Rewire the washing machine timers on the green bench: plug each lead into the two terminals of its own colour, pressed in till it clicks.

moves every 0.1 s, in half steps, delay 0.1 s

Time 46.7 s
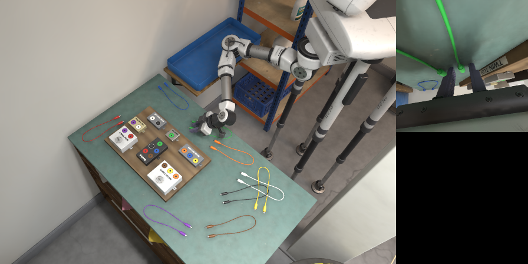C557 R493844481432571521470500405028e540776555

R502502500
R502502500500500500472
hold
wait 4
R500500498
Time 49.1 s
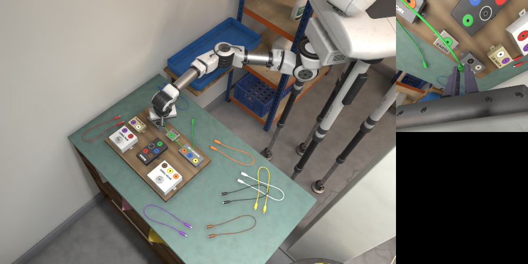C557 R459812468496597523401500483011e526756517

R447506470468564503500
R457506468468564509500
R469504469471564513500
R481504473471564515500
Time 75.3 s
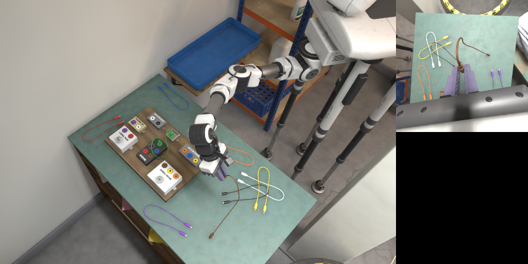C557 R522770381539590478452500412011e537740471

R430554551492540488500
R414550560490546488500
R407546566490550490500
R403544568490552490500
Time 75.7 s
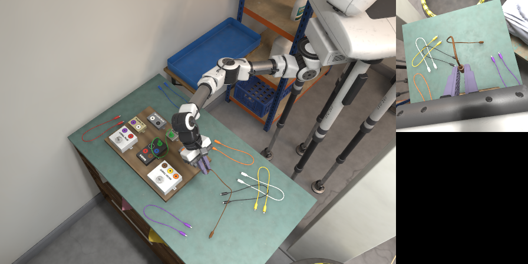C557 R506781392537584460427500432011e529749490

R403542568488554493500
R403542568488552495500
R403542568486552495500
R405544566486552495500
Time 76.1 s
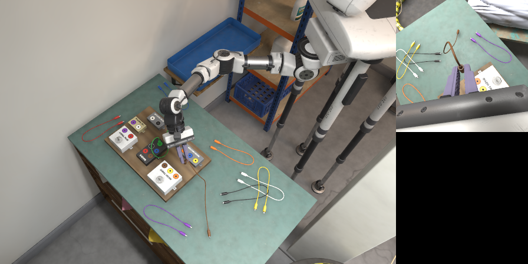C557 R485791407522578441406500465011e526758511

R412550560488548497500
R424560551490540500500
R446576538492530500500
R463586526494520500500
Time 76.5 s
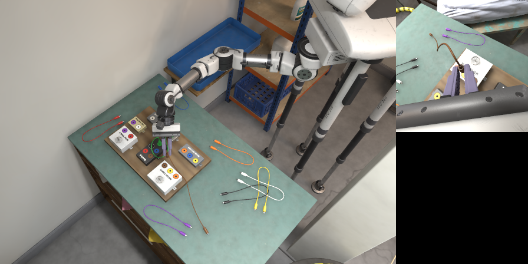C557 R469801419503572431400500495011e528767525

R480586511496510500500
R494574502
R500552500
R500530500
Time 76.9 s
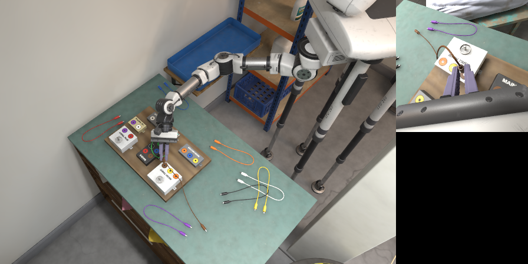C557 R464819422497570429400500505011e530777527

R500514500
hold
hold
hold
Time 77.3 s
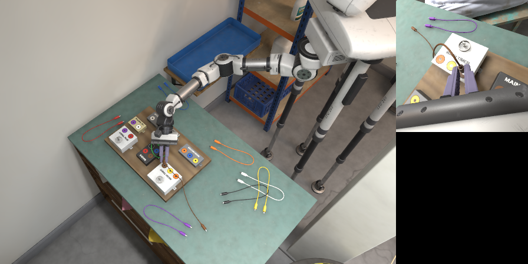C557 R464823422497570429400500504011e530779527

hold
hold
R500502502
R502506504
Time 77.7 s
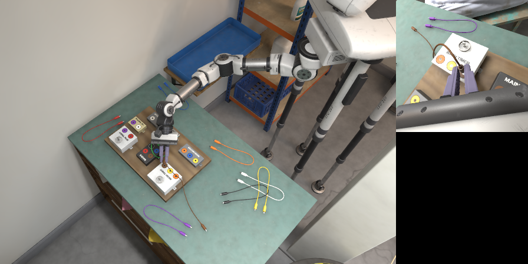C557 R464823422497570429400500504011e530779527

R502510504
R500510502
R500510500
R500512500
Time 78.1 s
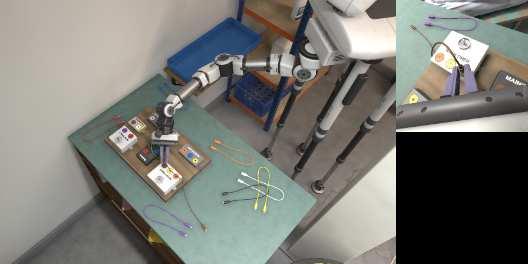C557 R464825423497570429400500504011e530780527

R500512500
R500512500502502500500
R500516500
R500520500502500500500
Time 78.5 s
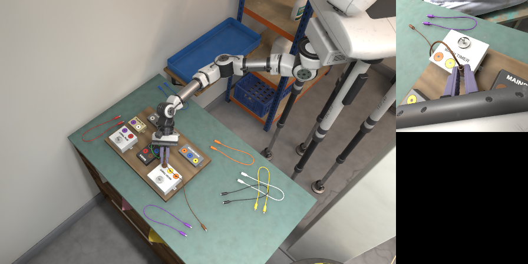C557 R464826422496570429400500505011e531781527

R500524502
R500526502
R500530502
R500532502
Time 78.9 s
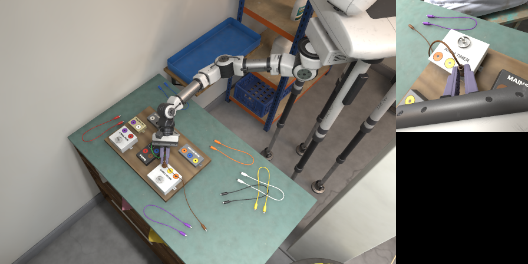C557 R464827422496569427400499505011e531782527

R500534502
R500534502
hold
hold
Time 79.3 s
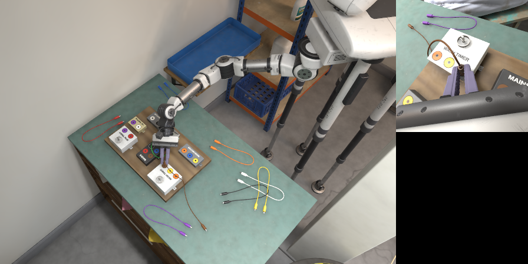C557 R464828422495568427400499505011e531783527

R498506498500500500500
hold
hold
hold
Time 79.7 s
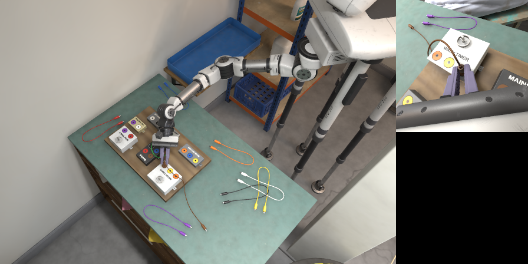C557 R464828422496568427400499505011e531784528

hold
R500502500500500500500
hold
hold
hold
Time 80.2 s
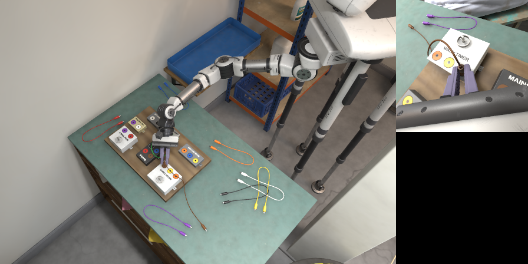C557 R464828422496568427400499505011e531783528

R500502498500500500510
hold
hold
hold
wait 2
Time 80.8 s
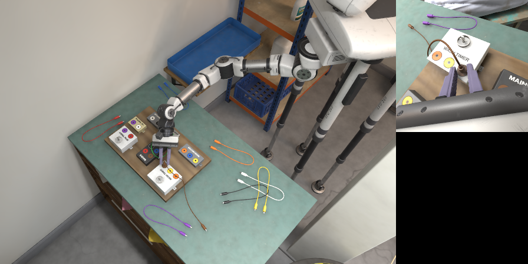C557 R464828422496568427400499505021e531784528

R500502504
R500508512504500498500
R501504520510500498500
R501478526514500499500
R501446528518500499500
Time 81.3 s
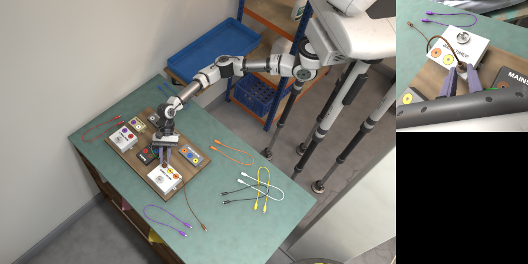C557 R464829424496570429400500505021e531782528

R503414526528500499500
R503398522538500498507
R502398510542500498500
R500412504540500496500
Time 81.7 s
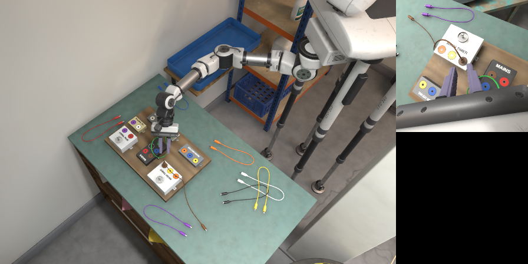C557 R464812430497583444400499505021e528765528

R500436500530500497500
R502460500518500499500
R500482502
hold
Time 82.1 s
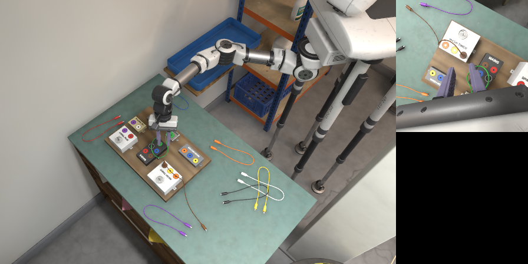C557 R464798430498593464400500505028e527749517

hold
hold
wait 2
B502500502
B510501513
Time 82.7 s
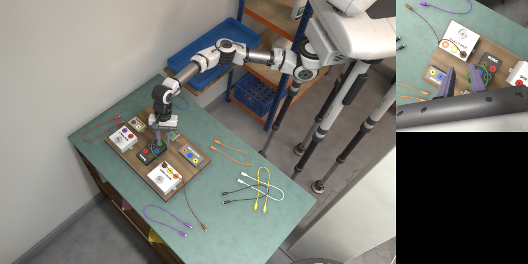C557 R464797431498594465400500505028e527749517

B520503527
B525504535
B521503529
R502498500 B510501514
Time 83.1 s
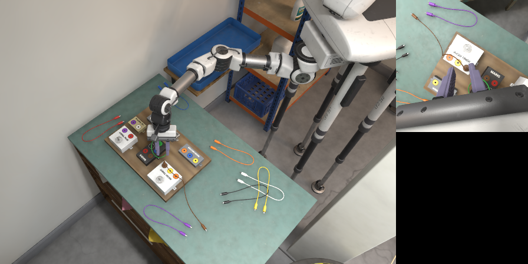C557 R464797414500594465400500498028e521749505

hold
hold
R500500500
hold
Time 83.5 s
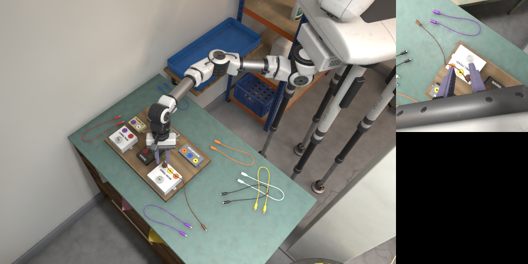C557 R465796408501594465400500496028e519749500

hold
hold
R510500498502508500500
R524504495506518500500
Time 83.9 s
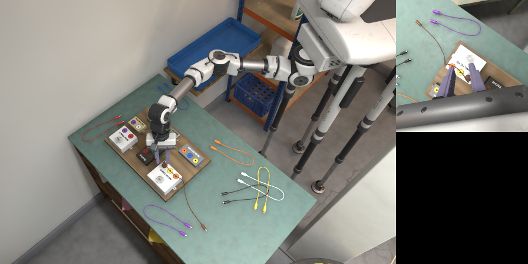C557 R465797408501594465400500496028e519749500

R542504490510532500500
R557504486512544498500
R573506479516556495500
R581508475520564493500
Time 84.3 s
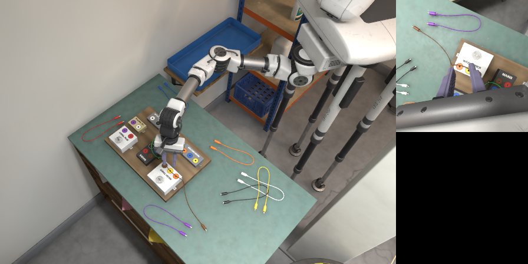C557 R471797407496595470401500514028e520744502

R583512471520568491500
R579516469517570487500
R575524463515570485500
R570530459513568483500
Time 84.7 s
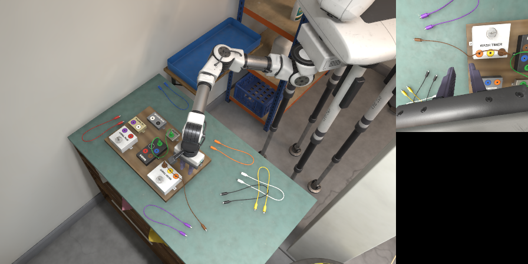C557 R491800400491599489422500563028e522736493

R562534455511568484500
R556540452509568482500
R548542446507568480500
R540544442505568478500
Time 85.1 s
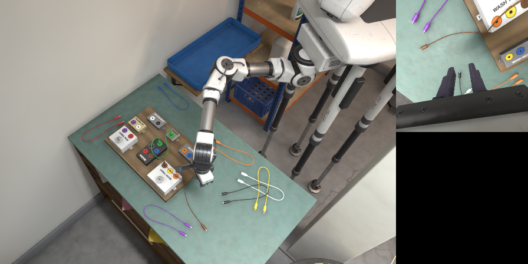C557 R504807390501600500464500593028e524739478

R529546439501568480500
R521546435499568480500
R511544431497568480500
R501544430493568480500
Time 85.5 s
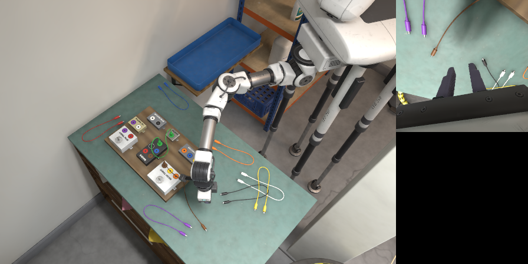C557 R511817377516599498514500599028e527748464

R491546430489568480500
R485548435489566482500
R484550447489556486500
R486548461490544490500
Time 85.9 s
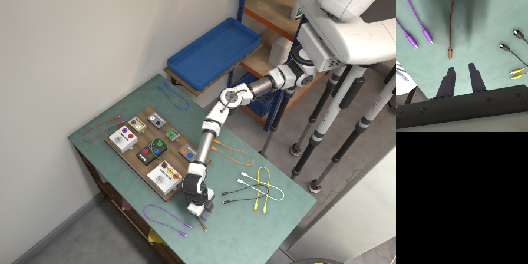C557 R510828362526595481561499579028e531759455

R489540476492532494500
R494530488494520498500
R498516496
hold
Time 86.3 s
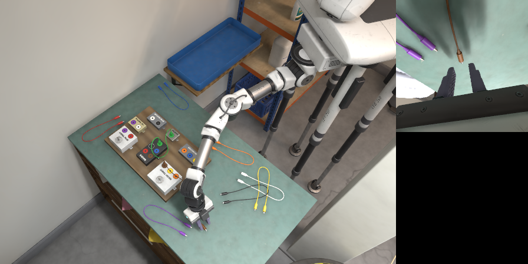C557 R508836356524592470578500562028e531765455

R500500500
R500500500500500500500
R500500500
R500502502494500494500
R498504502488500491500
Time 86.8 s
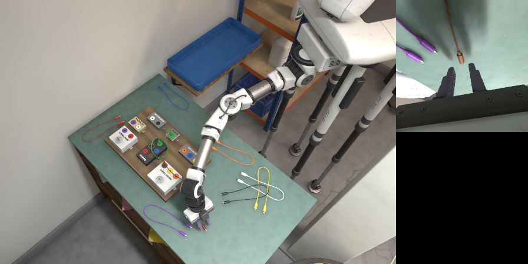C557 R508837356524592469580500561028e531765455

R496506502486502489500
R498508502484502489500
R500506502484500489500
R498506504484500489500
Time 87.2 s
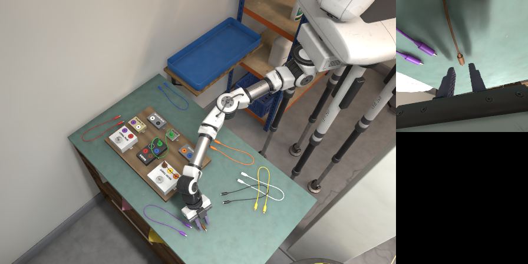C557 R508839357530586459580500560028e529770460

R498506502485500487500
R498508502486502489500
R500506502484502489500
R498506504484502489500
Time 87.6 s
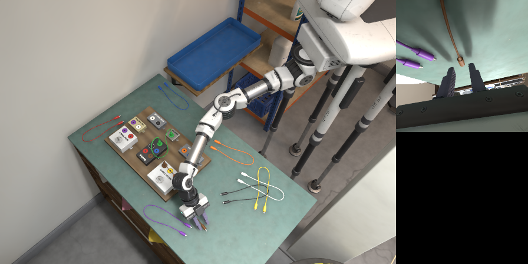C557 R508840357537578450580500560028e528775464

R498506502488500491500
R500508500
R500512500
R500512500
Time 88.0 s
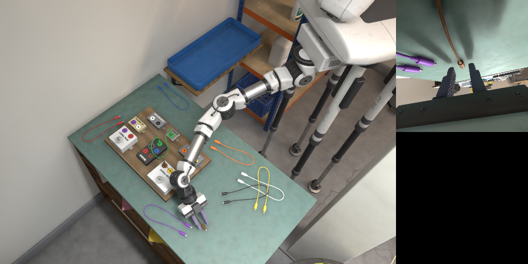C557 R507842358542571443581500559028e528780467

R500512500
R500512500
R500512500
R500500500
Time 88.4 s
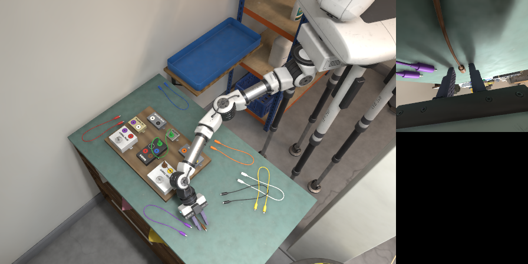C557 R507844358542571443581500559028e528782466

hold
hold
hold
hold
hold
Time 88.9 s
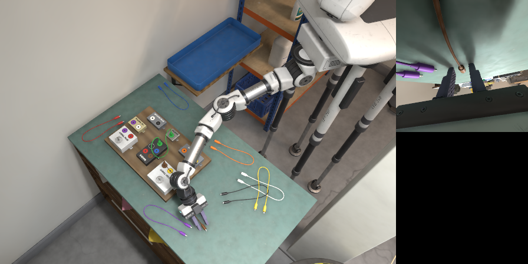C557 R507844358542571443581500559028e528781466

R502502496
R504502494500500500472
hold
hold
hold
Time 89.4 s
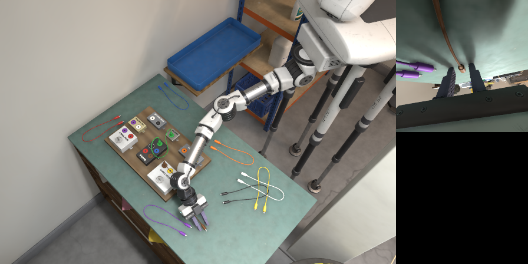C557 R508844357542571443580500559028e529781466

hold
hold
R500500500
R500490500
R500472502
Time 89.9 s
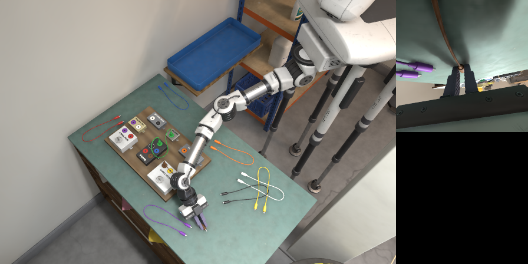C557 R508844357542571443580500559011e529781466

R500448510504494504500
R501430522510484510500
R500418544519474517500
R497414568525464525500
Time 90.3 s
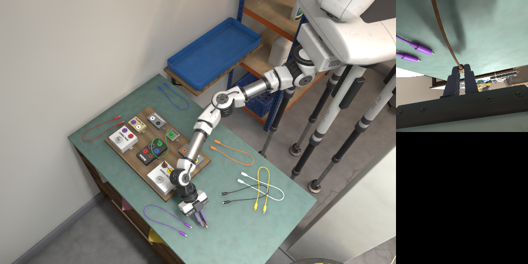C557 R508834359542574448577501563011e526774468

R492418590529456533500
R484424605532452539500
R473426609530448543500
R462430608526448547500
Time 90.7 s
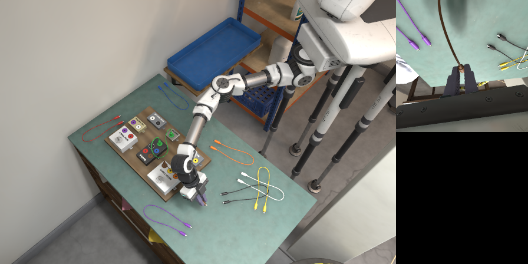C557 R507818374536589472558501581011e523754473

R450438606520448549500
R438448605514448551500
R424464601510448552500
R414480598504448552500
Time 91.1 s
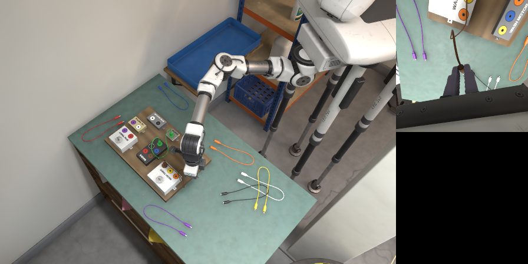C557 R496802400502600498518501598011e523736486

R402492590498448552500e501490612
R393498584494448552500e501512620
R387502579488450551500
R387504571484452549500
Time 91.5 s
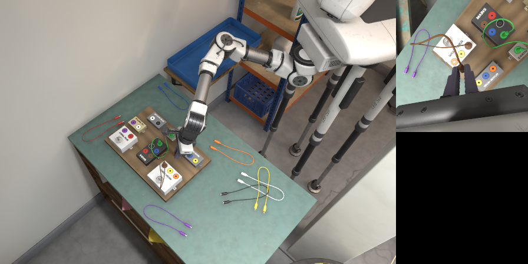C557 R475800420465593492478500598011e524731510

R398518558482456543500
R412536546481462535500
R435564531485474523500
R459584518489484514500
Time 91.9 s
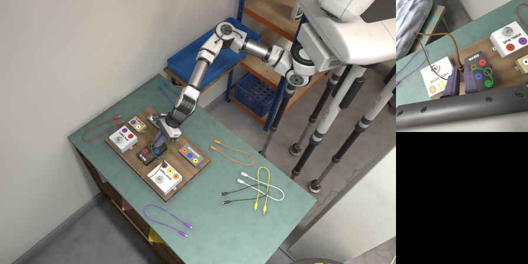C557 R453804434445576466447499585011e526740532

R480590507
R494582500496498502500
R500558498e496532494
R500534500500500500500e498516496
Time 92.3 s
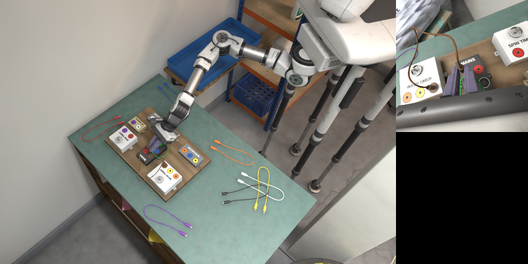C557 R447822436443570458441500581011e525755535

R500514500
hold
hold
R500500500
